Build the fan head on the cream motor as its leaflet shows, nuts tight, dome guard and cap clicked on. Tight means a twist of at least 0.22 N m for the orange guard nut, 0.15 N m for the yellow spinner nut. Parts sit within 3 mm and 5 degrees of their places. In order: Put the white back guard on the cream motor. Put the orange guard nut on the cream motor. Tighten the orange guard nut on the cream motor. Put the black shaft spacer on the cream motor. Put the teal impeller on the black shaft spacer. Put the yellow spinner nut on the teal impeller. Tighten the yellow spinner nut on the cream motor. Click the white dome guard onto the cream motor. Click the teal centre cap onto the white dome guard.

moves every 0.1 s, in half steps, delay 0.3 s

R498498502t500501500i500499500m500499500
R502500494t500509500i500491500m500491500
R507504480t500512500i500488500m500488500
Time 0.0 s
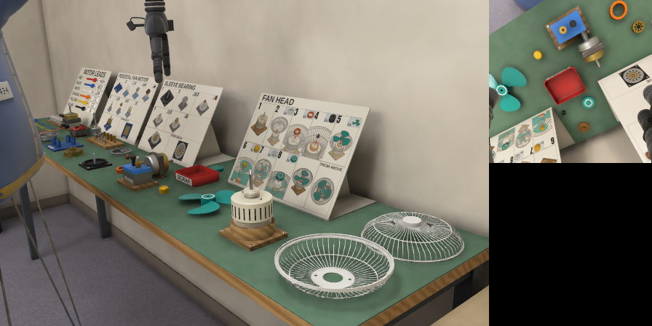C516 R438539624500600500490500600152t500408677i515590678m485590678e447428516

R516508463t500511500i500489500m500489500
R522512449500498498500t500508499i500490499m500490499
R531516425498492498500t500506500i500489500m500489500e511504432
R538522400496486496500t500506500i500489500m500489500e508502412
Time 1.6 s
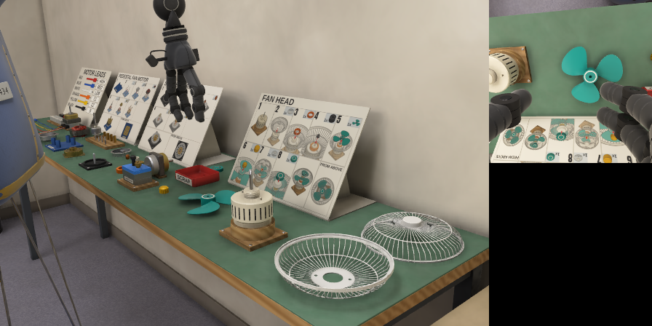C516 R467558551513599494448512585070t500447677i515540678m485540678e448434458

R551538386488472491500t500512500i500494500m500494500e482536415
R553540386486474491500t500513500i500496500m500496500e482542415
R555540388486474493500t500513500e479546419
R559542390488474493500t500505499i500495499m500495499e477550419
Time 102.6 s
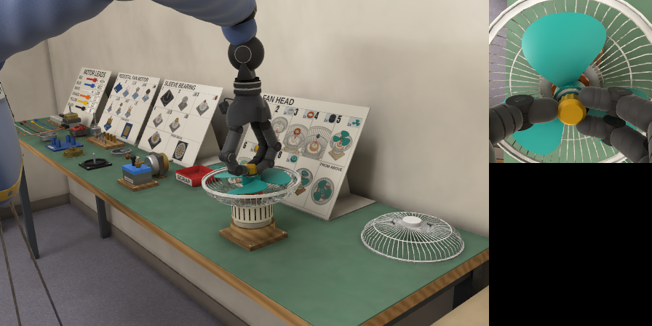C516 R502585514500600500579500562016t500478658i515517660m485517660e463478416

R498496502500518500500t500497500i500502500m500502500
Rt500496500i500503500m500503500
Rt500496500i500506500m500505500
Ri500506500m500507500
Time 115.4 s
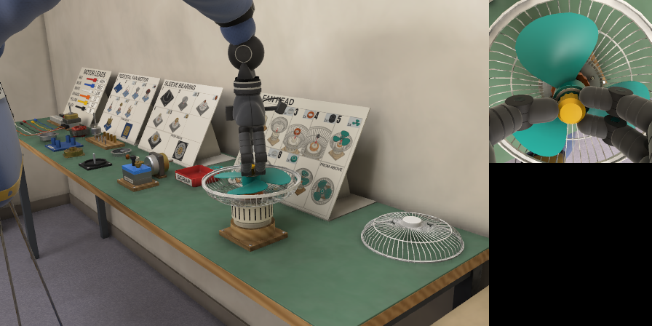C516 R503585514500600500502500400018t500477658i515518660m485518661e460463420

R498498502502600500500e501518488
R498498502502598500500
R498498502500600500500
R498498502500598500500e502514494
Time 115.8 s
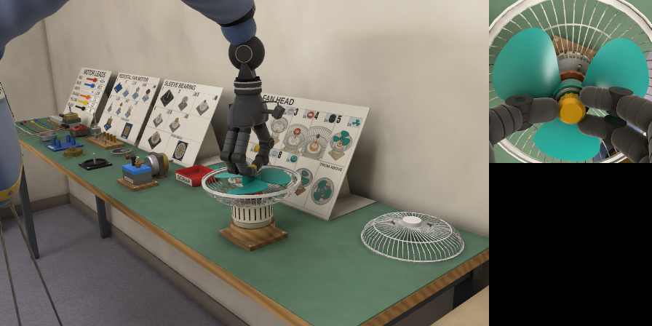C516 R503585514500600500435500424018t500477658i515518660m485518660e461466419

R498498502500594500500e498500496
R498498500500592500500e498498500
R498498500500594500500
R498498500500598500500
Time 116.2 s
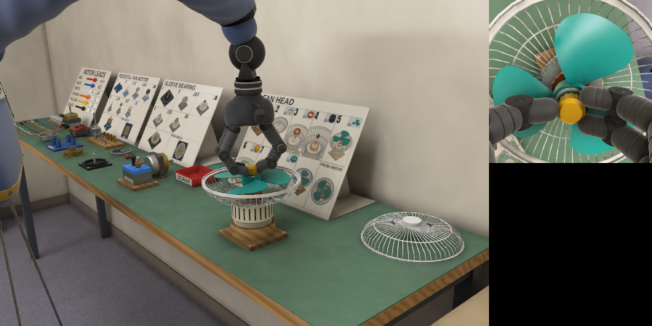C516 R503585514500600500403500477018t500477658i515518660m485518661e461469418

R498498500500598500500e502514494
R498498502498598500500
R498498502498600500500
R496498500500600500500e500514492
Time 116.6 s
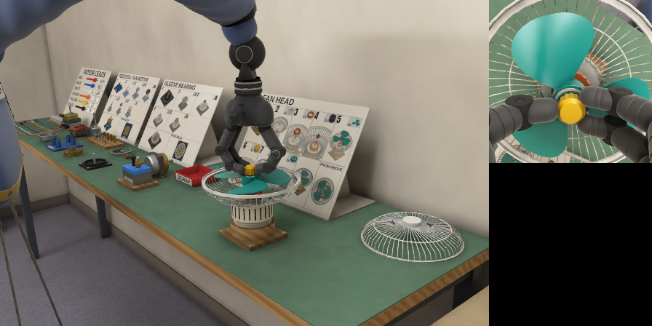C516 R503585514500600501415499553018t500477658i515518660m485518660e461470417

R496498500500598500500
R496498500498598500500
R496498502498598500500e504514496
R496498502500598500500
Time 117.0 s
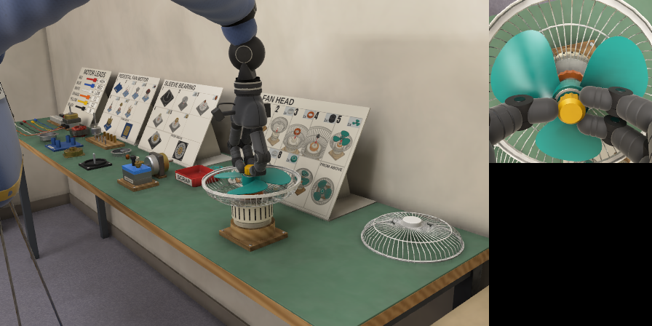C516 R503585514500600501463499593018t500477658i515518660m485518661e461472417

R496498502500598500500e500510494
R496498500500598500500
R496498502498600500500e504510500
R496498502500600500500
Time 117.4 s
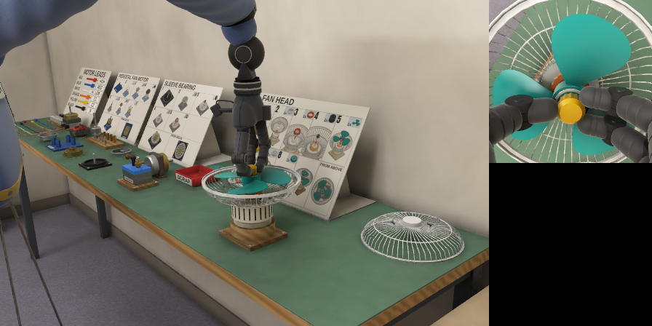C516 R503585514500600501541499591018t500477658i515518660m485518660e462474416

R496498502500582500500t500503499i500497499m500497499e502510498
R496498502500556500500t500501500i500500501m500499500e500498500
R496498502500530500500t500498500i500502500m500502500
Rt500497500i500503500m500503500e498494502
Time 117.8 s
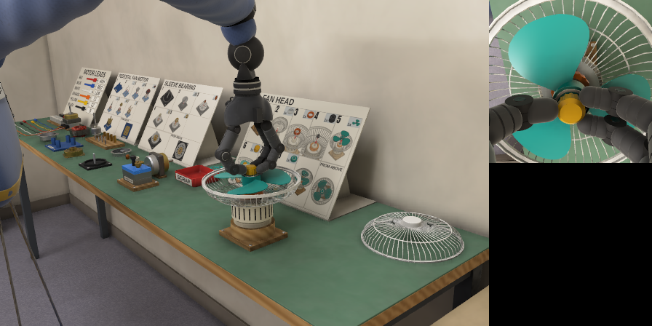C516 R502585514500600501591499541018t500477658i515518661m485518661e462476416

Rt500496500i500504500m500504500
Rt500496500i500507500m500506500
Rt500499500i500505499
Ri500503499m500503499
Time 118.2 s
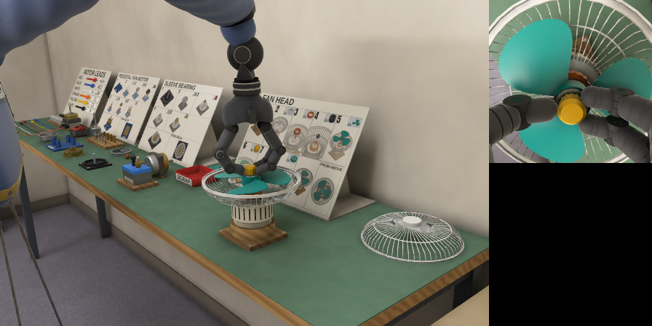C516 R502585514500600500597500523022t500475659i515520661m485520661e462475416

hold
R498496500500480500500
R498496500500442500500
R498496500500414500500e500496504
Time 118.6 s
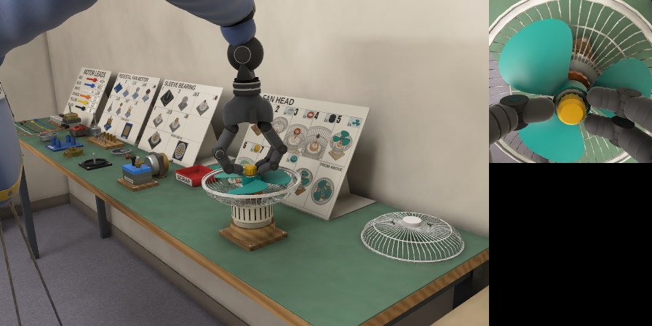C516 R502585514500600500597500523029t500473659i515525660m485525660e462474416

R498498500498402500500
R498496502500400500500e498490504
R498496500500402500500
R498496500500400498500e496490500
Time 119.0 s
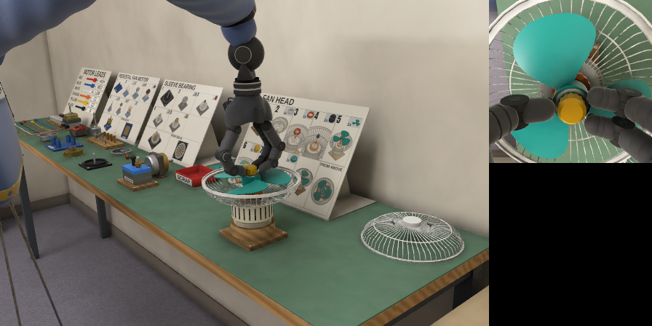C516 R502585513500600500577500563029t500473659i515525660m485525660e462474416

R498498502500398498500
R498496502500400500500
R498496502500402500500e500494504
R498496502500400500500
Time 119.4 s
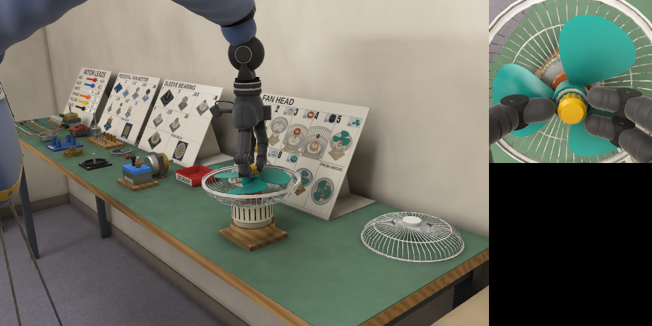C516 R503585513500600500515500599029t500473659i515525660m485525660e461471417

R498496502500400498500e498490504
R498498502500400498500
R498496502500400498500e498490506
R498496502498402500500
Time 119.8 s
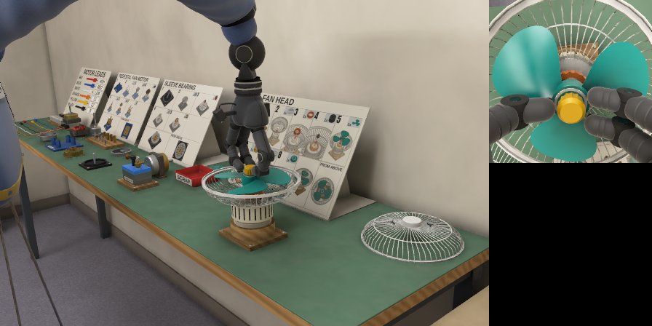C516 R503585514500600500445499584029t500473659i515525660m485525660e461469418

R498496502498400500500
R498496502500400500500e498492502
R498496502500400500500
R496496502500400498500e496488504
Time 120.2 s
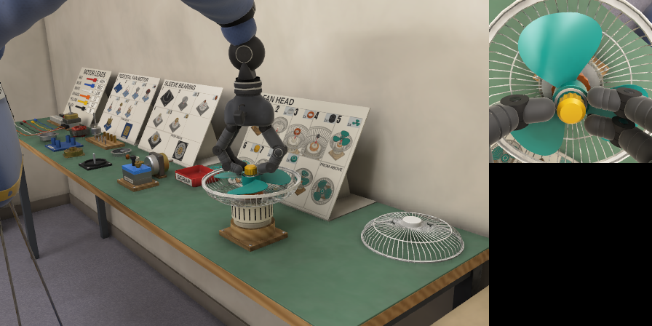C516 R503585514500600500406500534029t500473659i515525660m485525660e460466419

R496498502500400498500
R498496502500400500500e498490504
R498498502500400500500
R498496502500400500500e498488504
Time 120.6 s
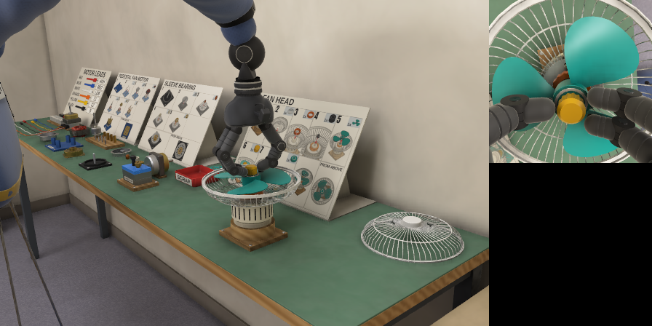C516 R503585514500600500411500454029t500473659i515525660m485525660e460463420

R496496500500400500500
R496496502500402500500e496486504
R496498502500400498500
R496496502500400498500e496488506
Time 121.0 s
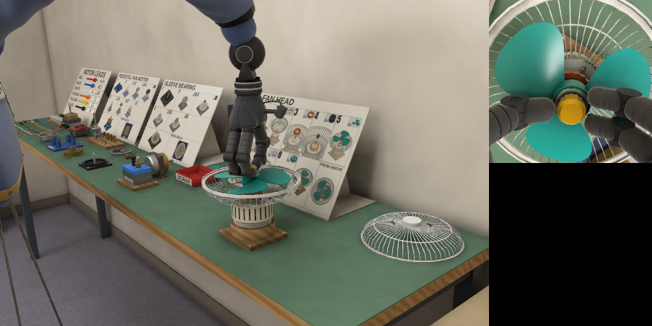C516 R503585514500600500465500406029t500473659i515525660m485525660e459460422

R496496502500398500500
R498496500500400500500t500502500i500499500m500499500e496486504
R498498500500420500500t500506500i500495500m500495500e500500498
R498496502500448500500e507522488
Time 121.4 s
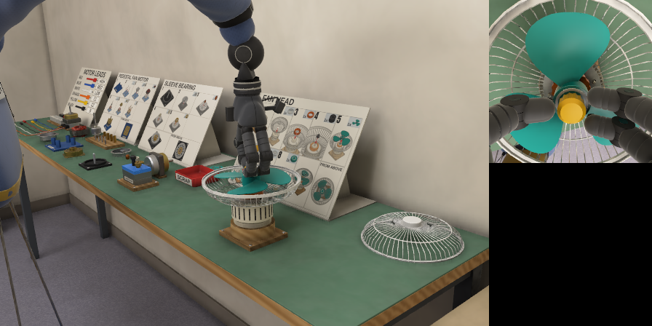C516 R502585514500600500537500407029t500473659i515525660m485525660e458457423

R496498500500474500500i500495500m500495500
Rt500498500i500495500m500495500e503518488
R498496500i500495500m500495500
Ri500499500m500495500
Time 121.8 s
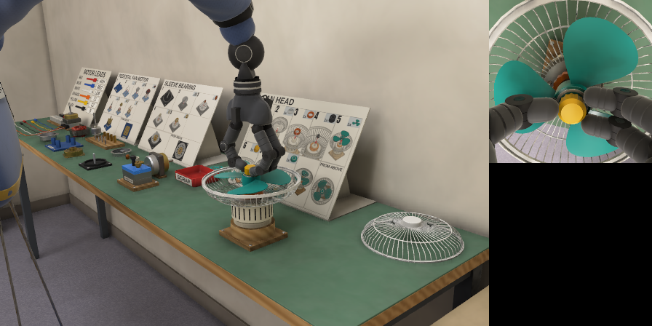C516 R502585514500600500577500437021t500477659i515521660m485521660e458457423

R498496502500508500500t500502499m500500499e504516494
R496496504500518500500t500505498i500498499m500499499e509534486
R496498502500544500500t500506497i500496498m500498498
R498498502500574500500t500504498i500497498
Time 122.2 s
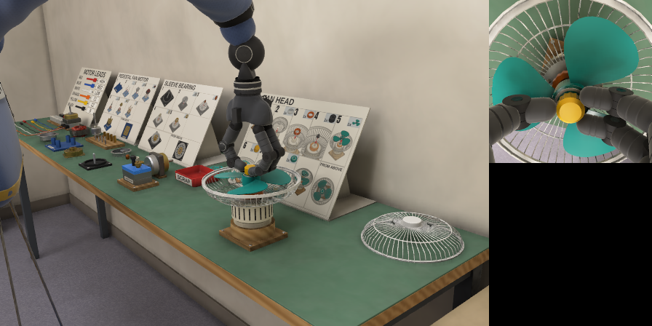C516 R502585514500600500579500438020t500475659i515518661m485517660e458458422

R498496502500592500500t500504498i500496498m500496498
R498496502500596500500
R498496502500596500500t500505498i500495498m500495498e504516496
R498498502500598500500i500495497
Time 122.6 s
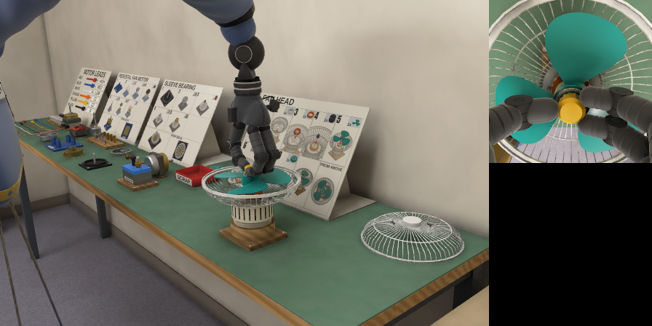C516 R502585514500600500548500412018t500477658i515518660m485518660e460464420

R498496502500600500500t500507497i500494497m500494497
R498496500500598500500e504514498
R498498500500596500500
R498496502500596500500e500502498
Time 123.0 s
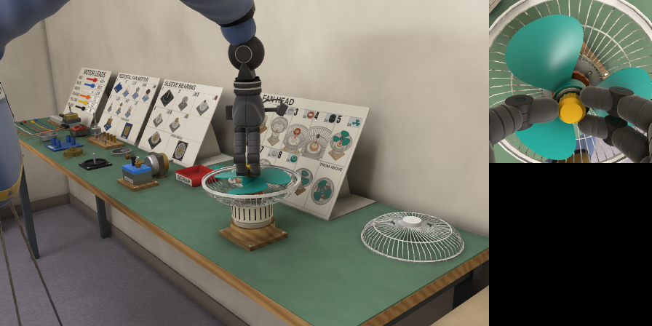C516 R503585514500600500488500401018t500477658i515518660m485518660e460467419

R498496500500596500500e500500500
R498496500500596500500
R498496500500596500500e502514494
R498498500500598500500
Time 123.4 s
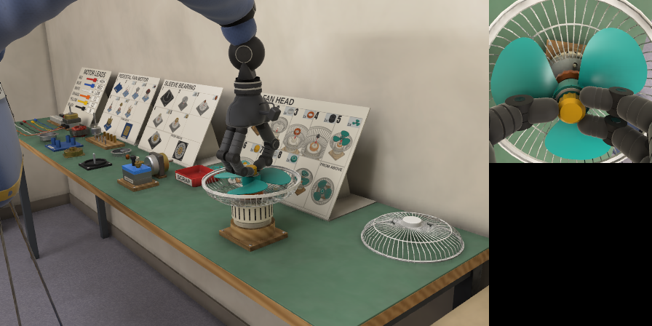C516 R503585514500600500420500440018t500478658i515518660m485518660e461468418

R498498500500598500500e502512496
R498496500500598500500
R498496500500598500500
R498498500500600500500e500514492
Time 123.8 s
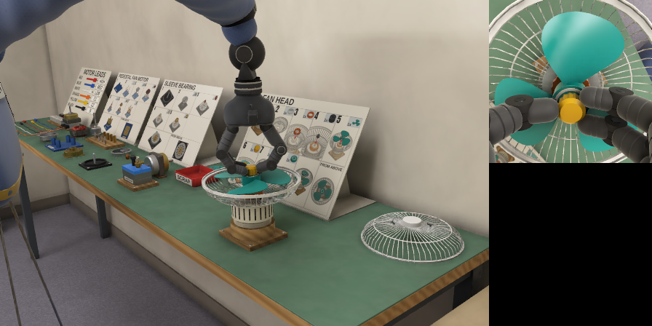C516 R503585514500600500400500497018t500478658i515518660m485518660e461470418

R496498500500598500500
R496496500500596500500
R496498500500598500500e502512498
R496498500498598500500
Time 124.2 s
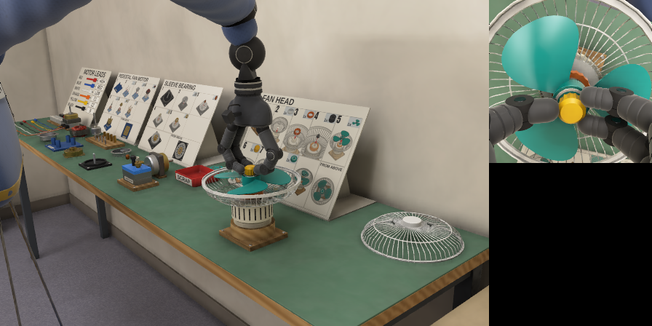C516 R503585514500600500423499564018t500478658i515518660m485518660e461472417

R496496502498598500500
R496498502500598500500e502514496
R496498500500598500500
R496496500500598500500t500506498m500493497e502510498
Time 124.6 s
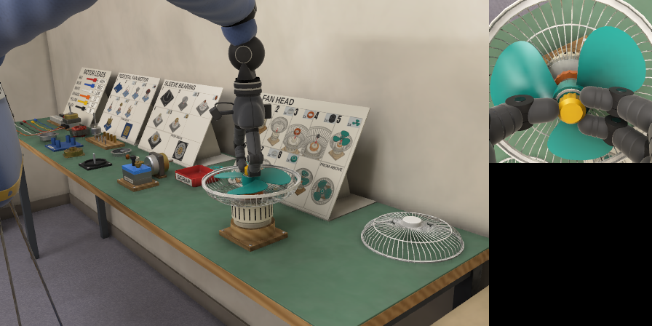C516 R503585513500600500493500600018t500478658i515518660m485518660e462474416

R496498502500598500500
R496498502500598500500e502510498
R496498502500598500500t500505498
R498498502498578500500t500502499i500497499m500497499e502498504
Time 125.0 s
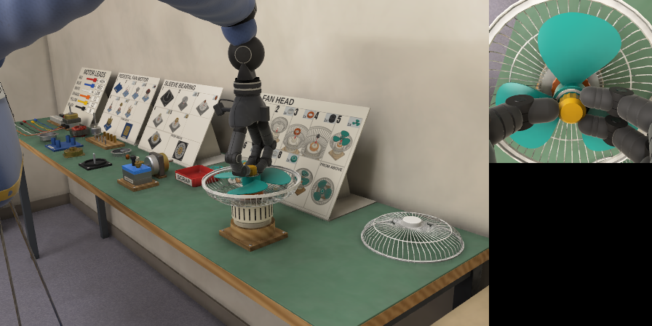C516 R502585514500600500560500580018t500478658i515518660m485519660e462476416

R498498502500550500500t500499500i500501500m500501500e496480506
R496496502500524500500t500498500i500502500m500502500
R496496500t500497500i500504500m500504500
R498498500t500496500i500504500m500504500
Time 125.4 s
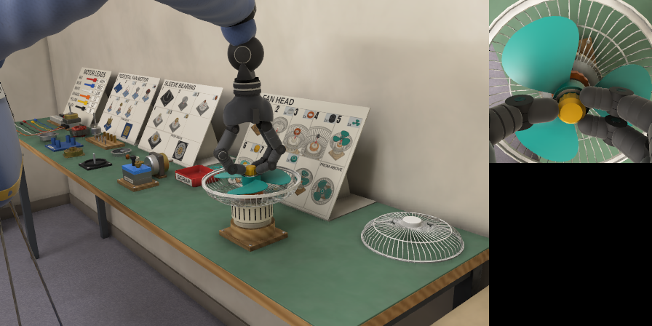C516 R502585514500600500595500530018t500477658i515518660m485518660e463477416

R498498500500500500500t500497500i500504500m500504500
Rt500499500i500504500m500503500
R498496502500498500500
R498496502500470500500m500501500e500496502
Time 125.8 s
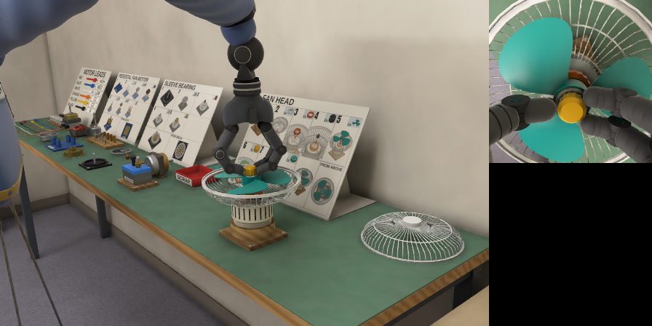C516 R502585513500600500597500523026t500474658i515522660m485522660e462475416

R498496502500432500500
R498496502500408500500e498492502
R498496500500404500500
R498496500500402498500e498492504
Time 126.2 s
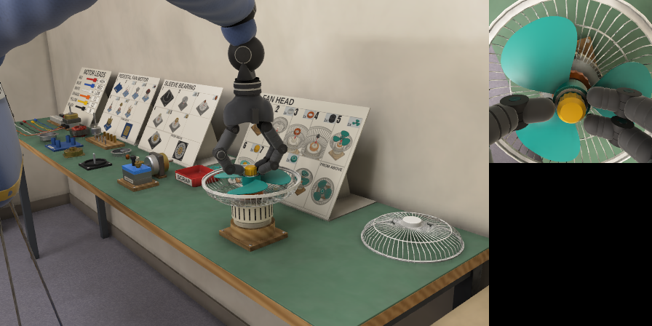C516 R502585514500600500593500538029t500473658i515525660m485525660e462474416

R498496502500400498500
R498496502500402500500e500492504
R498498500500402500500
R498496502500402500500e498492502
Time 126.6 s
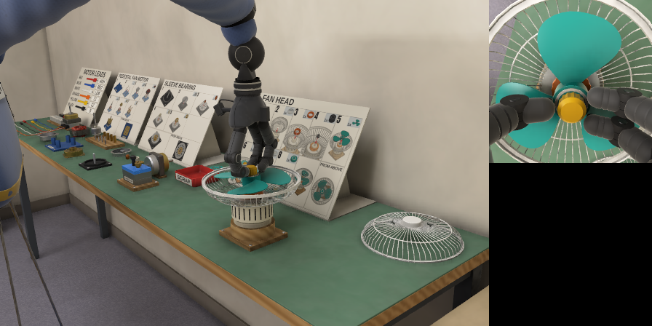C516 R503585513500600500546500589029t500473658i515525660m485525660e461472417

R498496502500402498500
R498496502500402498500e498490506
R498498502498402500500
R498496502498400500500
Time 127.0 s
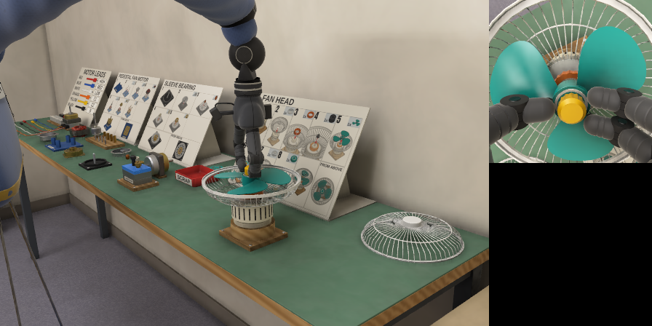C516 R503585514500600501475499597029t500473658i515525660m485525660e461470417

R498496502500402500500e498492502
R498496500500402498500
R498496502500402498500e498488504
R498496504500402500500
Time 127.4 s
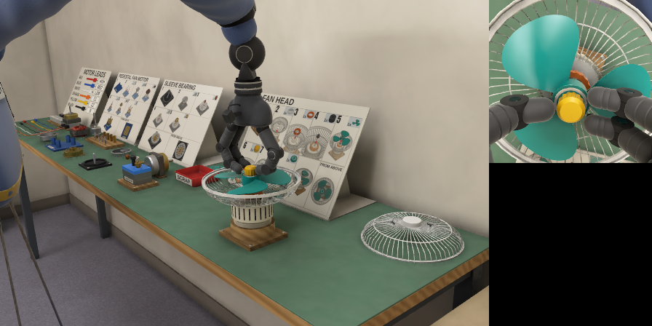C516 R503585514500600500417500556029t500473658i515525660m485525660e461467419

R498496504500402500500e500492506
R498496502500402500500
R496496502500402500500e496488502
R496498502500402500500
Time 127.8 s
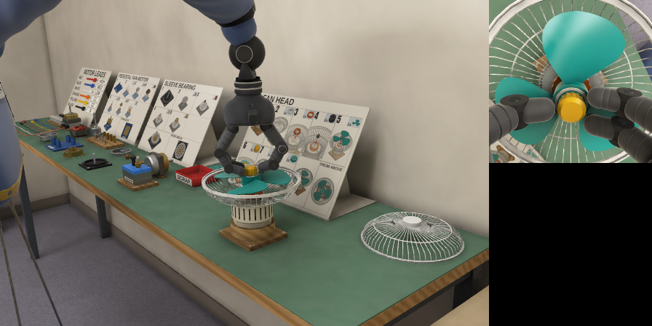C516 R503585514500600500400500497029t500473658i515525660m485525660e460464420

R496498502500402498500e496488504
R498496502500402498500
R496494502500402500500e498488506
R496496502500402500500
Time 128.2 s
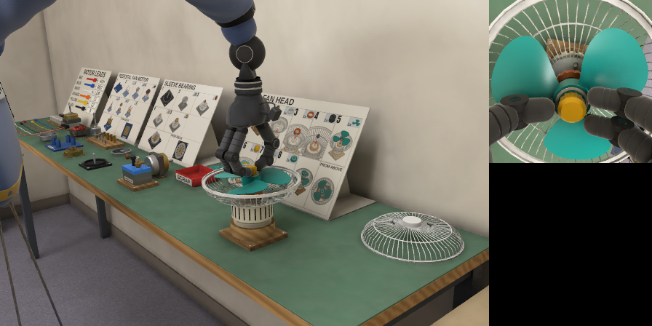C516 R503585514500600500433500425029t500473658i515525660m485525660e460461421

R496498500500400500500e496488504
R496498500500400500500
R498494502500402498500e496486506
R498496500500404498500
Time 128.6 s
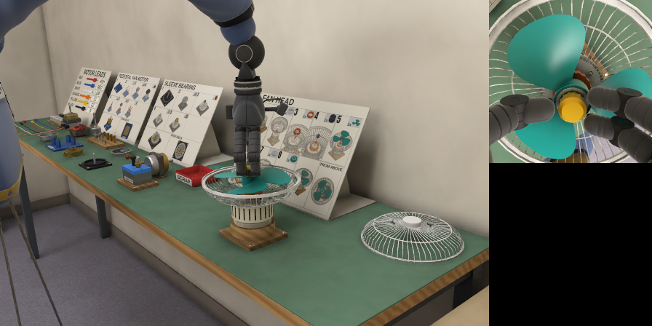C516 R503585514500600500490500401029t500473658i515525660m485525660e459458423

R496496500500404500500t500503500i500497500m500497500
R496498500500426500500t500506500i500495500m500495500
R498496502500454500500i500495500m500495500e506520490
R498496502500478500500t500500501i500495500m500495500
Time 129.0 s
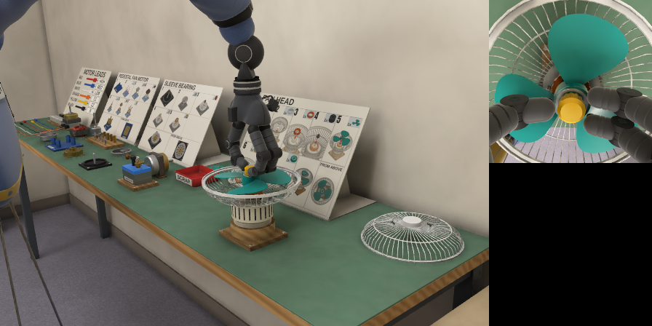C516 R503585514500600500559500419029t500473658i515525660m485525660e458455424

Rt500498500i500495500m500495500
Ri500495500m500500499
Ri500495500m500501500
R496498502500510500500t500503499i500499499m500498499e507526488
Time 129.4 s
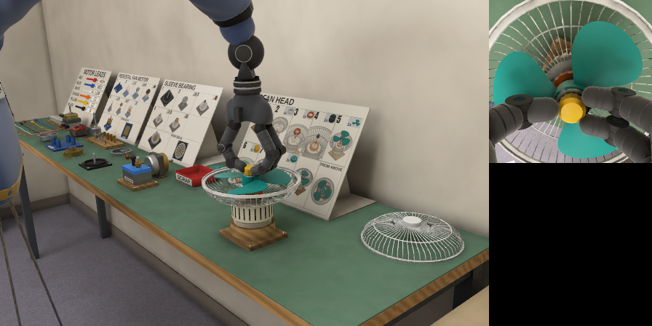C516 R502585514500600500586500448020t500477659i515520660m485519660e458456423

R496498502500522500500t500508497i500495497m500493498e511544480
R496498500500550500500t500512495i500492495m500489496
R496498502500578500500t500513493i500489494m500488494
R496498502500594500500t500514492i500488493m500487493
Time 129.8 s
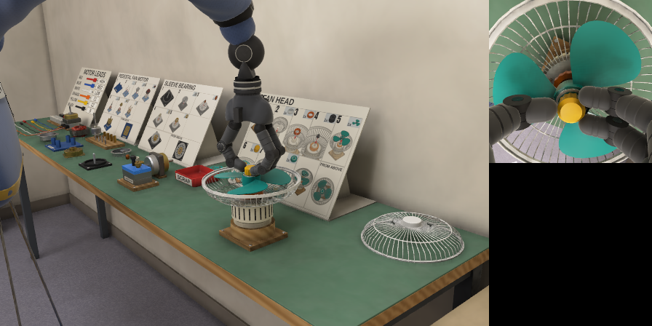C516 R502585514500600500583500444019t500476659i515517661m485519660e458458422

R496498502500596500500e504518494
R498498502500596500500
R498498502500598500500
R498498502500600500500e504520492
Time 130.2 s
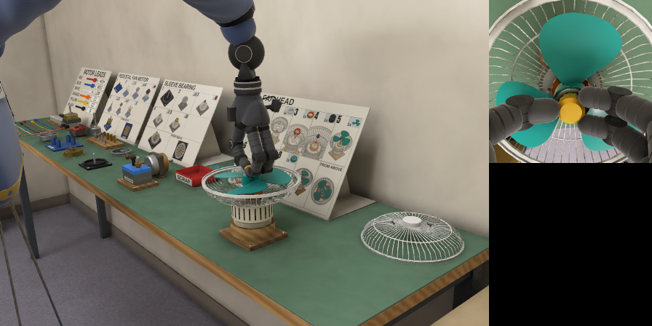C516 R503585514500600500548500412017t500478658i515517660m485518660e460464420

R498498502502596500500
R498498502502598500500e500514492
R498498502500596500500
R498498502500596500500
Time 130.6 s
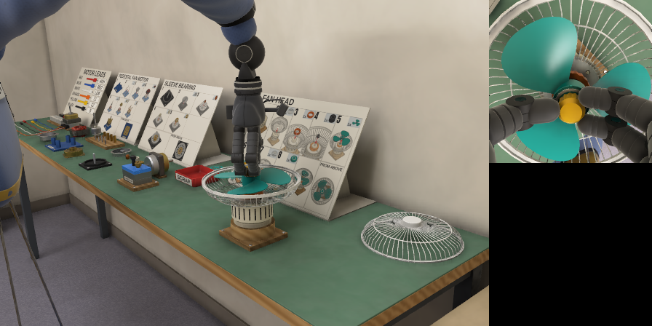C516 R503585514500600499480499402017t500478658i515517660m485518660e461466419

R498498502502596498500e496504492
R498498502502596498500
R498498502500594498500e500506496
R498498502500594500500
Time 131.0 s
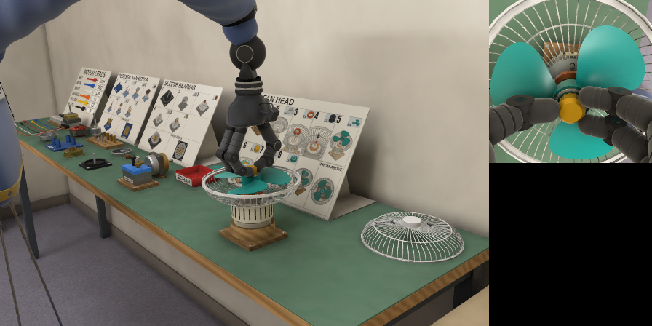C516 R503585514499600500416499446017t500478658i515517660m485518660e461469419

R498498502500596500500e502514494
R498498502500596498500
R498498502500598498500e500514492
R498498502500598500500
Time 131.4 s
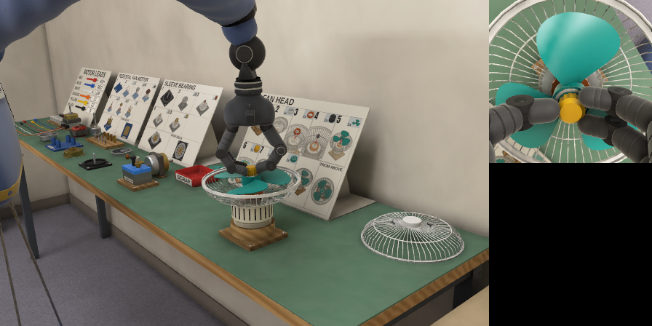C516 R503585514499600500401499513017t500478658i515517660m485518660e461469418

R498498502500598500500
R498498502498598500500e502512494
R498498502498598500500
R498498502498598500500e502510496
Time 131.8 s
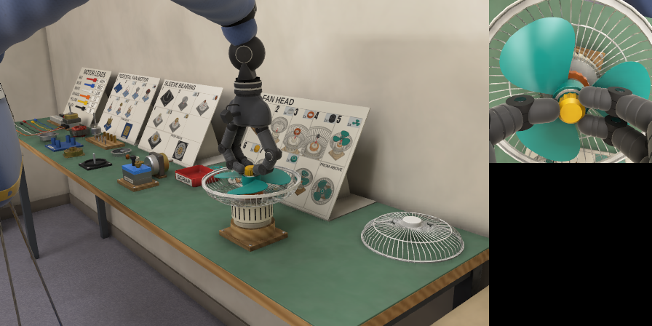C516 R503585513499600501433499574017t500478658i515517660m485518660e461472417

R498498502500598500500
R498498500498596500500e502512496
R498498500498594500500
R498498502498588500500e500496500
